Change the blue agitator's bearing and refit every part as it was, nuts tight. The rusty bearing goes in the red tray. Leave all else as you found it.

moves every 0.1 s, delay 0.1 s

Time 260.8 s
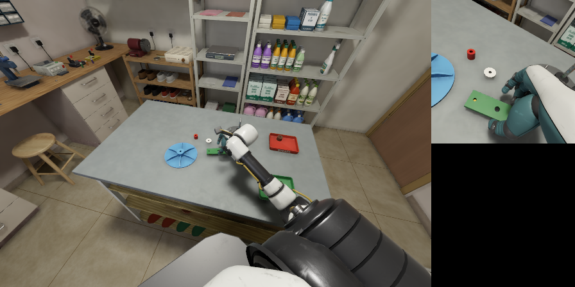C547 R505639377462593498494500600033t515513624i515580625m507543574r490540566l479539559e565618287 E467545

hold
hold
R499505499500501499500t500504500i501496500
R499512499t500513499i501487499m500500498r500500498l500500499
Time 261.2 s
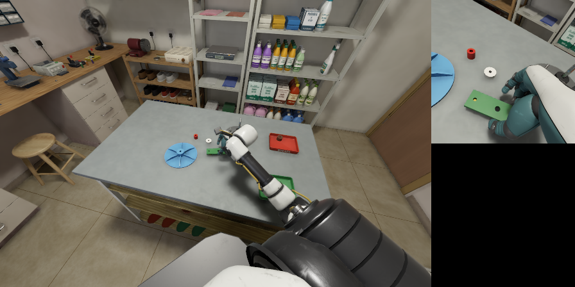C547 R505639377462593498494500600033t515513624i515580625m507543574r490540566l479539559e565619287 E467545

R499515500500501500500t500506500i501494500m500500499r500499500l501500500
R499513500500501500500t500498500i500502500m500500501r500500501l500500501
R500507499
Rm500500501
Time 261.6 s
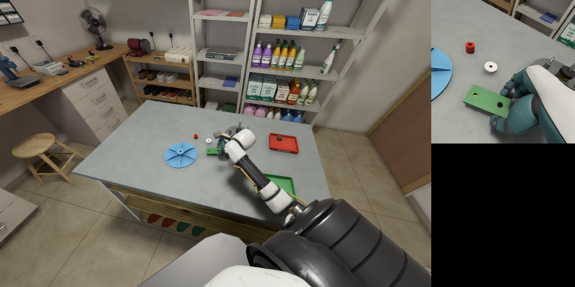C547 R505645377463593498496500600025t515519624i516575625m507543574r490540566l479539559e562621285 E467545

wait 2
Rt500507500i500495500
Rt500513500i500489500
Ri500489500
Ri500492500
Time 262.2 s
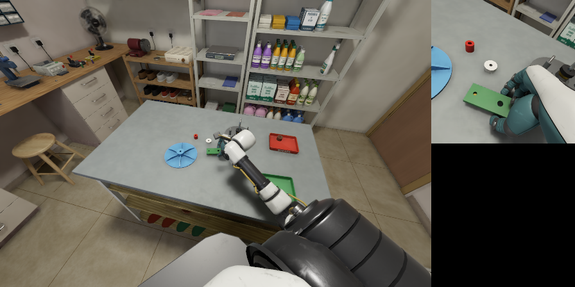C547 R505645377463593498496500600021t515522624i515573625m507543575r490540566l478539560e562621285 E467545

Rt500504499i500495499m500500499r500500499l501500499
Rt501511497i502489497m500500497r500500497l501500497
Rt501516495i502484495
Rm500500497r500500497l501500497
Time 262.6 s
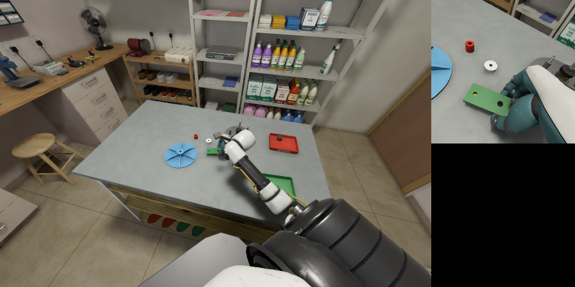C547 R505645377463593499496500600019t515523625i515571626m507543573r490540565l479539559e562621285 E467545

Rt501518496i502483496m500500497r500500497l501500497
Rm500500497r500500497
R499497500m500500497r500500497l500500498
R500490500m500500497r500500497l500500498
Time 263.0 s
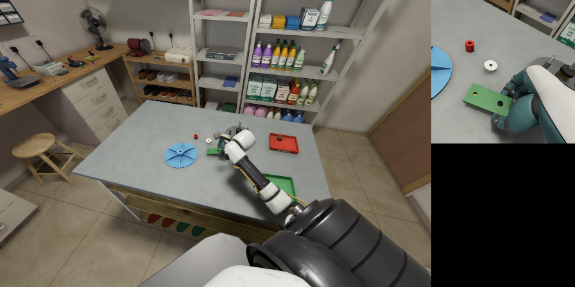C547 R505645377463593498496500600018t515524624i515570625m507543569r490540561l479539555e562621285 E467545

R501480502
R507469507i502482495m500500497r500501497l500501498
R513461514
R517457519
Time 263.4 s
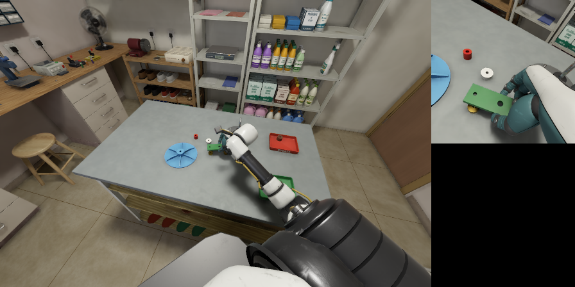C547 R507637379463593499496500600018t515524624i515570625m507543565r490540558l479540552e565618288 E467545

R520456522m500501498r499501499l500501499
R522457524
R524460526
R527466529t502518495m500501499r500502499l500501499
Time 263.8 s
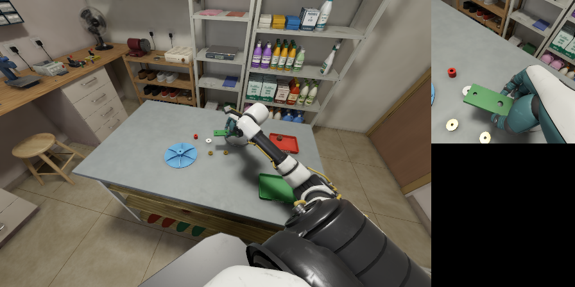C547 R515621389463593498496500600018t515524624i515570625m507544563r490541557l478541551e575605299 E467545

R530473532
R531483533
R529490532
R523495526
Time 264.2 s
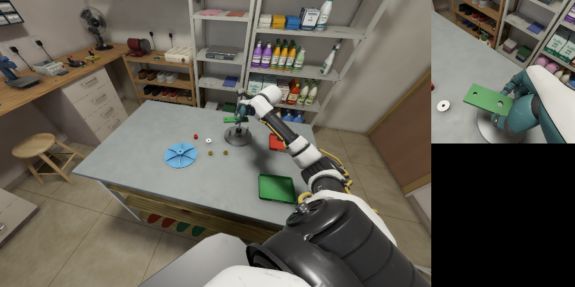C547 R527612402463593498496500600018t515524624i515570625m507545562r490543556l478542551e580593307 E467545

R516497518
R508499508
hold
R500498498
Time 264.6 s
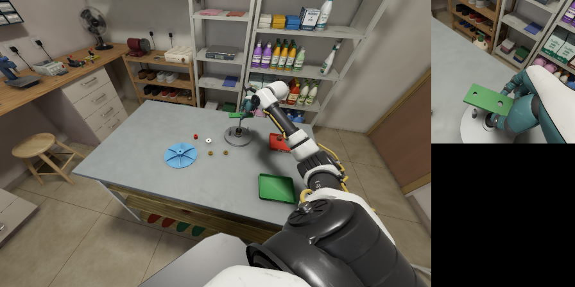C547 R533611408463593498496500600018t515524624i515570625m507545562r490543556l478542551e577591311 E467545

hold
hold
R500501498
R500505498
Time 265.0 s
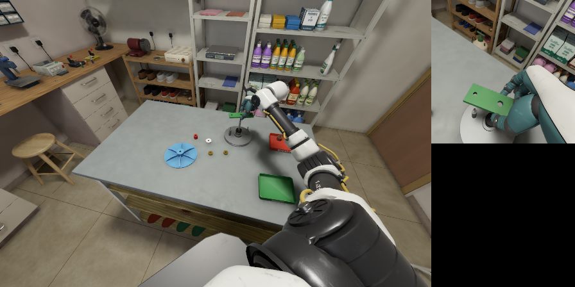C547 R533611408463593498496500600018t515524624i515570625m507545562r490543556l478542551e577591311 E467545

R500508498
R500510498
R500514499
R499518499
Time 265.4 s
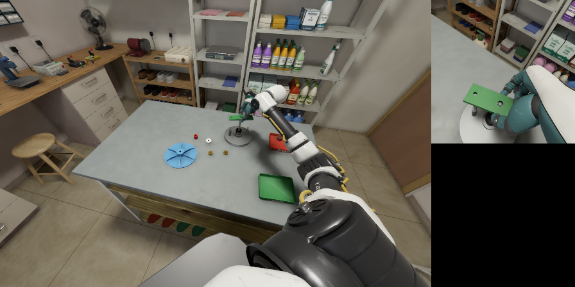C547 R533616408463593498496500600018t515524624i515570625m507545562r490543556l478542551e577592310 E467545

R499520499
R500522498
R500521498
R500519499
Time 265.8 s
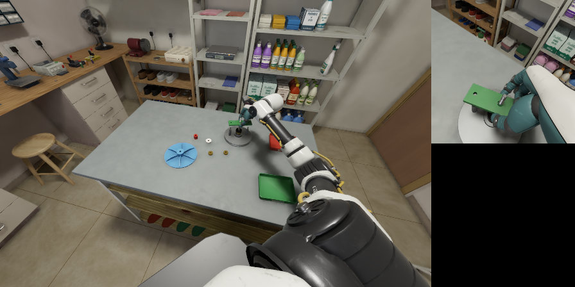C547 R533625408463593498496500600018t515524624i515570625m507545562r490543556l478542551e575596308 E467545

R499515499
R499511498
R500508498
R500507499
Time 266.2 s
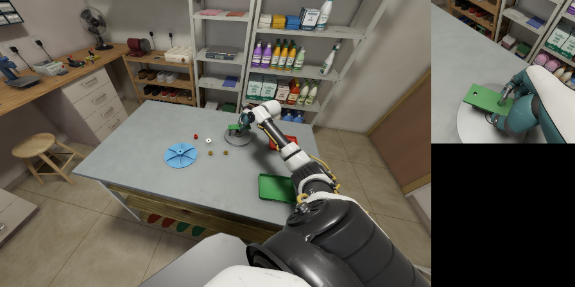C547 R533631408463593498496500600018t515524624i515570625m507545562r490543556l478542551e574599307 E467545

R499507499
R499506499
R500504498
hold
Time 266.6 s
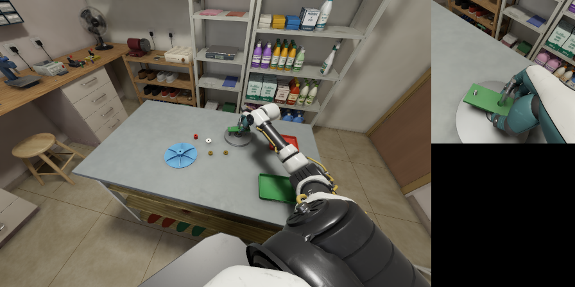C547 R533635408463593498496500600018t515524624i515570625m507545562r490543556l478542551e572600306 E467545

hold
Rt501509498i501491498
R499499499500499501500t499500500i500499500
Rt500498500i500502500
R500498499500501500500t500496500i500504500
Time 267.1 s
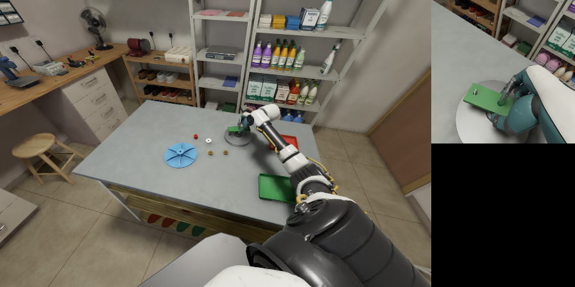C547 R533635408463593498495500600020t515523624i515571625m507545562r490543556l478542551e573600306 E467545

R500496499t500493500i500507500m500499503r500499502l500499501
R499492499t500493500m500499506r500497504l501497503
R499484499t500496500i500503500r500499505l500498504
R499474499m500500506r500499503l501499506
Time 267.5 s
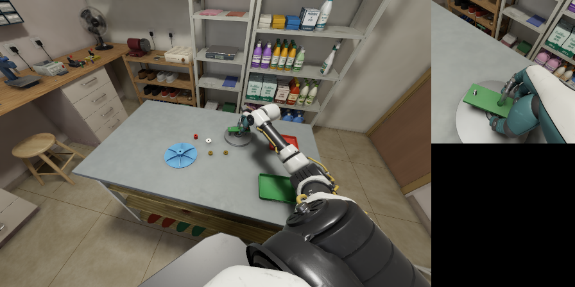C547 R533634408463593499496500600029t515517624i515577625m507544565r490542558l478541552e573600306 E467545

R499460499m500500506r500501504
R499450498l501500504
R497445493500499499500r500500503l500499502
R491450486500497498500m500500501r500500502l500500501
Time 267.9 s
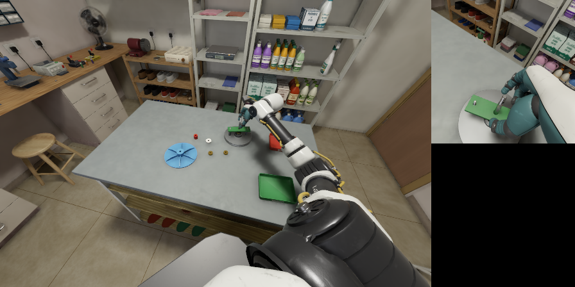C547 R533621408463593499496500600030t515515624i515578625m507544573r490542563l479540558e576595309 E467545

R482469471501494494500l500500501
R473491459502491490500r500499501
R472515457502489488500r500499501
R474530461503488488500r500499501
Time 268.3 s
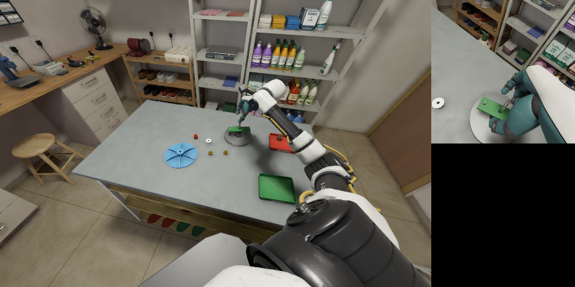C547 R527608398470595498489499599030t515515624i515578625m507544574r490541565l478539559e581590308 E467545

R478543468502488489500
R481548473502488489500
R482548476502489489500
R484545477502490489500
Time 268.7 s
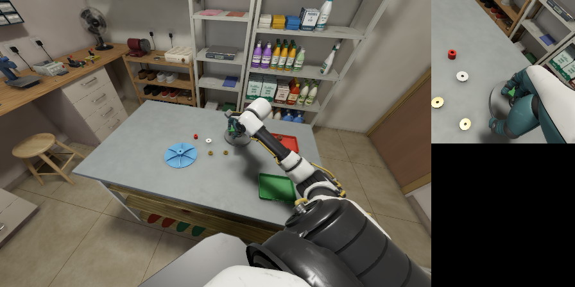C547 R519624385486599498473498596030t515515624i515578625m507544574r490540566l478539559e576604300 E467545

R487535482502492491500
R491525487502494494500
R495513493501496497500
hold
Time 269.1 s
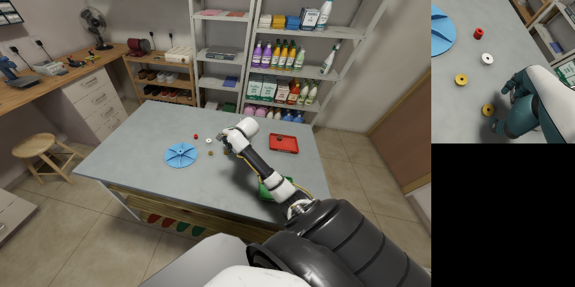C547 R514639378499600500462499592030t515515624i515578625m507544574r490540566l478539559e564617291 E467545

hold
hold
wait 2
R499499499t500505500i500495500
R499499498
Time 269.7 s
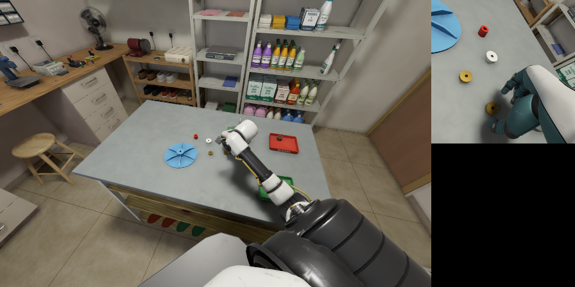C547 R514641378500600500460500592030t515515624i515578625m507544574r490540566l478539559e564617290 E467545

R499500498t500505500i500495500
R499500498t500504500i500495500
R499500498500501499500t500504500
R499501498t500502500
